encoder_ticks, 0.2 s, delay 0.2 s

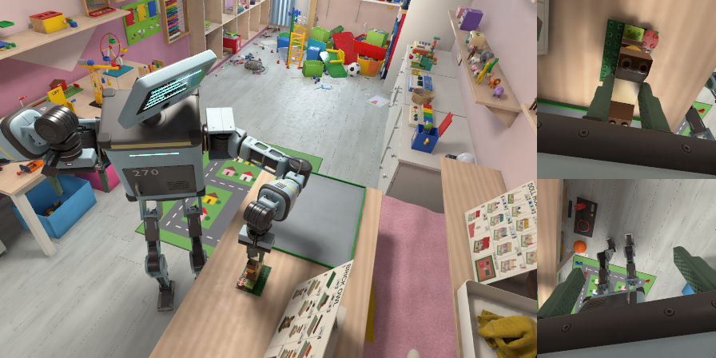R joints 140 35 -78 97 -59 114 -108, 398 -165 425, 0 0 -100, 0 -100 0, 110. L joints 97 56 -71 102 84 -100 14, 485 323 141, 0 1 -100, -50 -87 -1, 31. Torso joints 460. Base. Camera 1150 167 1081, -73 19 -65, 19 98 8
3646,2441,1165,3152,1380,3348,821,110,3147,2688,1243,3212,3008,911,2210,31,460,0,0,2048

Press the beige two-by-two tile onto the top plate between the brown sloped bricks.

3649,2441,1166,3152,1382,3349,822,110,3147,2691,1247,3217,3014,908,2214,44,459,0,0,2048
